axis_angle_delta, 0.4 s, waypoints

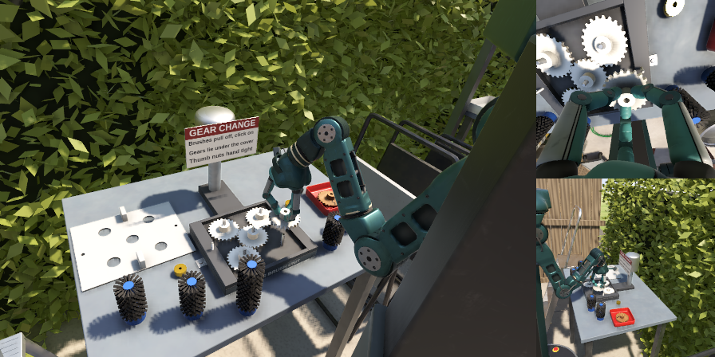R 223 325 101, -2 -1 -100, 15 -99 1, 18, tips 0 -15 151, 16 9 151, -17 10 152. Base. Camera -390 206 624, 79 22 -57, 33 -94 10

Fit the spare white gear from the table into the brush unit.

position: -3.9 -1.3 -1.5; rotation: -0.23 0.67 0.71 1.4; gripper: 0.4; thumb: 0.0 2.3 -1.4; index: -3.0 -1.5 -2.1; middle: 3.2 -1.9 -2.5
base: 0.0 0.0 0.0
